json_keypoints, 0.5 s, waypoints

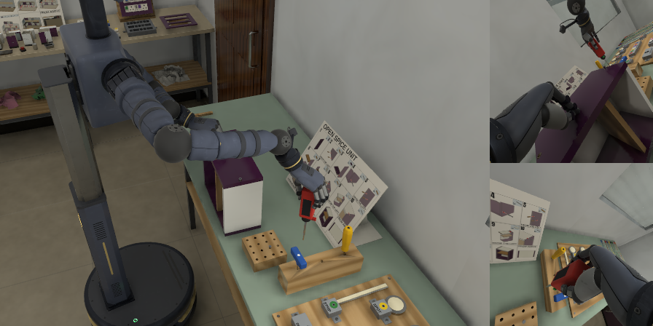R 459 -638 1158, -1 -1 -100, 69 -72 0, 36, tips 15 22 124, 20 72 125, 4 72 125, -13 70 121, -28 69 110. L 345 -235 1120, 35 -36 -86, -59 63 -50, 0, tips 14 -48 121, 24 -48 125, 6 -54 127, -10 -41 63, -21 -40 57. Base. Camera -183 -1413 2086, 37 69 -63, 88 -47 1
{"right": {"points": [460.8, -636.9, 1277.8, 440.1, -618.1, 1157.9, 478.7, -658.1, 1157.8], "thumb": [15.4, 21.6, 124.2], "index": [20.2, 72.4, 125.3], "middle": [3.9, 72.1, 125.1], "ring": [-12.8, 69.8, 121.4], "little": [-28.0, 68.7, 109.5]}, "left": {"points": [302.8, -192.1, 1223.9, 339.4, -229.0, 1115.3, 351.1, -241.7, 1125.4], "thumb": [13.5, -47.9, 121.0], "index": [24.0, -48.3, 125.1], "middle": [6.3, -54.0, 126.7], "ring": [-9.5, -41.1, 63.0], "little": [-21.2, -39.7, 57.0]}, "base": [0.0, 0.0, 0.000]}

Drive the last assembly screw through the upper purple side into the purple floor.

{"right": {"points": [434.5, -618.9, 1271.4, 414.9, -609.9, 1151.6, 452.2, -626.7, 1151.2], "thumb": [15.4, 61.6, 108.2], "index": [19.9, 48.6, 118.2], "middle": [4.8, 60.4, 122.0], "ring": [-11.9, 64.2, 119.9], "little": [-27.9, 68.6, 109.5]}, "left": {"points": [306.6, -193.9, 1211.0, 341.4, -228.4, 1101.0, 353.4, -241.2, 1110.7], "thumb": [15.3, -47.0, 122.2], "index": [22.1, -44.2, 123.1], "middle": [6.3, -45.9, 123.3], "ring": [-9.6, -41.2, 63.2], "little": [-20.9, -39.7, 57.0]}, "base": [-0.2, 0.0, 0.000]}
